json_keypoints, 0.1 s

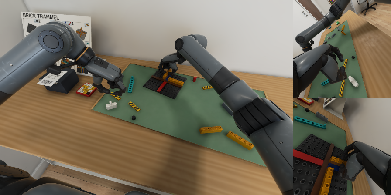R 715 51 29, 0 1 -100, 49 87 1, 4, tips 17 31 107, 25 58 109, 6 45 65, -13 42 58. L 418 220 124, 1 0 -100, -21 98 0, 7, tips 17 -30 107, 25 -63 109, 6 -44 75, -13 -40 67. Base. Camera 127 20 457, 66 16 -73, 24 -97 0
{"right": {"points": [715.6, 49.9, 148.6, 709.2, 40.5, 28.6, 720.9, 61.2, 28.7], "thumb": [16.5, 31.1, 107.1], "index": [24.9, 57.8, 109.0], "middle": [5.6, 44.9, 65.3], "ring": [-13.4, 42.0, 57.9]}, "left": {"points": [417.3, 219.5, 243.5, 415.4, 233.0, 123.5, 421.0, 206.6, 123.5], "thumb": [17.3, -29.7, 107.4], "index": [25.4, -62.5, 108.9], "middle": [5.6, -43.9, 74.9], "ring": [-13.1, -40.5, 66.6]}, "base": [0.0, 0.0, 0.000]}

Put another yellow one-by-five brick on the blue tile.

{"right": {"points": [714.5, 48.8, 147.5, 709.0, 41.1, 27.5, 718.8, 58.6, 27.6], "thumb": [17.6, 34.9, 105.9], "index": [25.0, 54.7, 107.7], "middle": [5.6, 45.0, 65.3], "ring": [-13.3, 42.0, 57.8]}, "left": {"points": [417.5, 219.1, 243.5, 415.5, 232.7, 123.5, 421.1, 206.2, 123.4], "thumb": [17.3, -29.7, 107.8], "index": [25.2, -62.3, 108.9], "middle": [5.6, -43.9, 74.2], "ring": [-13.2, -39.8, 66.2]}}
